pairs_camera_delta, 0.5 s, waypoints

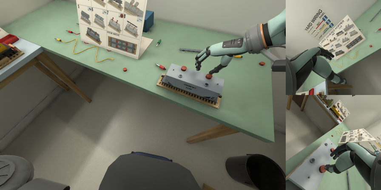R 214 -88 358, -1 47 89, -88 -42 21, 29, tips 13 19 104, 18 61 105, 3 60 106. L -364 -225 210, 6 49 87, -28 85 -46, 72, tips 13 3 104, 17 -82 105, 3 -82 105. Base. Camera 1200, -6 -49 -87

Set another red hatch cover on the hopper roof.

R: position x=+33 y=-2 z=-29 rotation rx=+0.3 ry=+3.5 rz=+5.2 grip=+1 thumb thumb_x=-1 thumb_y=+0 thumb_z=+0 index index_x=+0 index_y=+0 index_z=+0 middle middle_x=+0 middle_y=+0 middle_z=+0 | L: position x=+33 y=+7 z=+33 rotation rx=-0.2 ry=-0.5 rz=-0.8 grip=-28 thumb thumb_x=+0 thumb_y=-15 thumb_z=+0 index index_x=+0 index_y=+15 index_z=+0 middle middle_x=+1 middle_y=+15 middle_z=+0 | base forward=+0 left=+0 turn_left=+0.0
